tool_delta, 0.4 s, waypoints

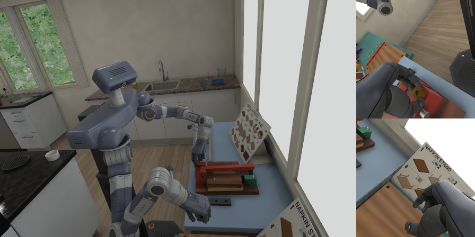R -6 645 493, 0 100 0, 100 0 4, 18, tips 15 24 125, 16 69 125, 7 44 74, -10 40 66, -22 39 59. L 22 749 947, 1 100 1, 54 -1 84, 18, tips 15 -33 123, 24 -67 126, 5 -64 124, -10 -41 57, -22 -41 52. Base. Camera 887, -6 43 90, 99 13 0

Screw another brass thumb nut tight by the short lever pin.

R500499500500501500499t500499500i500500500m500500500r500500500l500500500 L502499498502500599501t500501500i500498500m500499500r500500500l501501500 B500500500
